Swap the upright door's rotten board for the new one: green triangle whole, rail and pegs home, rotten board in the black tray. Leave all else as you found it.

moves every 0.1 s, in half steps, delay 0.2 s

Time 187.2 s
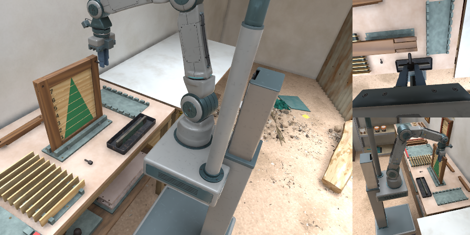C537 R434624498500600500546500589015e511539464

hold
hold
R487500505
R475500512
R474500515
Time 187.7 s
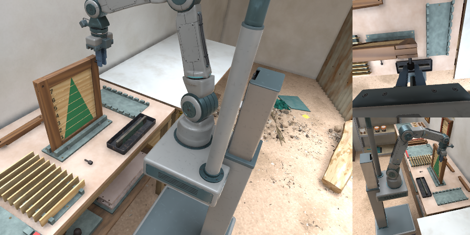C537 R431624499500600500546500589015e509540467

R477500511
R475500512
R473500513
hold
hold
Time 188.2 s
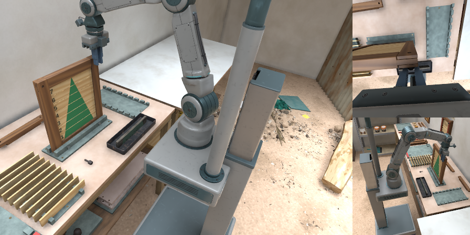C537 R427624501502600499546500589015e505543470

R491500504501500504500
R498500501501500502521
R500500500500500500500
hold
hold
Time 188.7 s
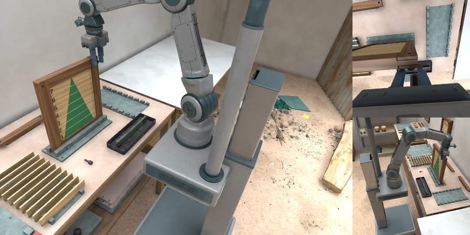C537 R426624501502600499546500589036e504543471

R505500496
R530502484
R555504465
R561516441
R550534424501500502500
